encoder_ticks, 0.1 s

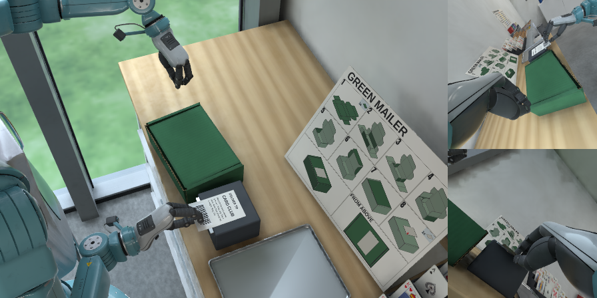R joints -7 25 -51 101 -96 -75 108, 379 -192 902, 83 -27 -50, 47 -15 87, 0, tips 15 39 123, 20 52 125, 4 53 125. L joints 68 28 -67 60 101 -63 -62, 562 129 965, 2 -9 -100, -17 98 -9, 0, tips 15 -42 124, 21 -50 125, 4 -49 125. Torso joints 391. Base. Camera 70 -698 1908, 38 49 -79, 79 -62 -1
1965,2330,1462,3198,954,1200,3280,0,15,39,123,20,52,125,4,53,125,2819,2367,1286,2734,3202,1331,1345,0,15,-42,124,21,-50,125,4,-49,125,391,0,0,2048

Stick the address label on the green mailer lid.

1943,2340,1461,3256,954,1196,3241,0,16,46,121,20,47,123,4,49,124,2818,2370,1286,2740,3202,1332,1347,0,16,-51,120,20,-44,123,4,-47,124,391,0,0,2048
